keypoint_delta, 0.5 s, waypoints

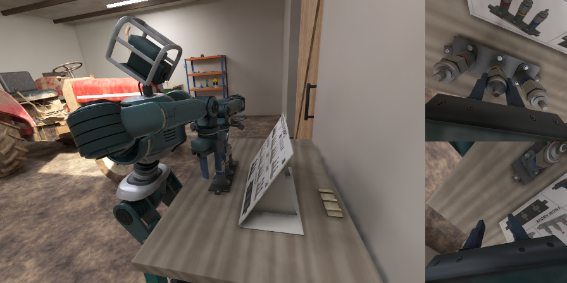R -30 323 587, 1 100 0, 67 -1 74, 51. L 14 397 847, -1 100 0, -15 0 -99, 38. Base. Camera 495, -3 35 93, 100 9 0

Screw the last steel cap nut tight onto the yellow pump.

R500499500499500499500501498 L501500501497499506509499493 B500500500
